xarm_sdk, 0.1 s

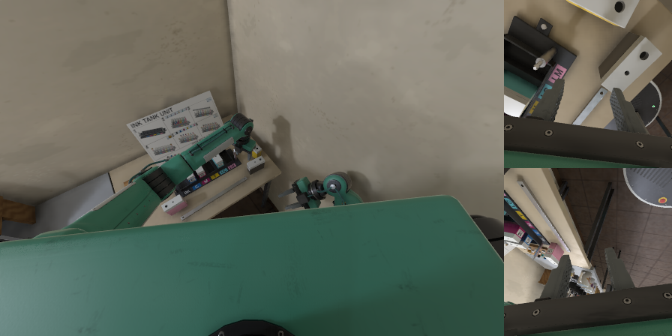R 316 -161 185, 4 67 -74, -82 -40 -41, 44. L 590 -16 128, 0 1 -100, -62 -79 -1, 60. Base. Head -6 61. Camera 120 -8 829, 49 -5 -87, -11 -99 0
right.set_servo_cartesian([315.8, -160.7, 184.9, -151.0, 32.2, -47.5])
right.set_gripper_position(338)
left.set_servo_cartesian([589.7, -15.6, 128.2, -179.6, 0.4, -38.1])
left.set_gripper_position(462)
base.move(0.0, 0.0, 0.0)
head.move(-6.1, 60.6)

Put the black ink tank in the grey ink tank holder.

right.set_servo_cartesian([315.7, -160.6, 184.8, -151.1, 32.2, -47.6])
left.set_servo_cartesian([578.5, -57.1, 125.4, -179.7, 0.5, -56.6])
head.move(-6.0, 60.6)
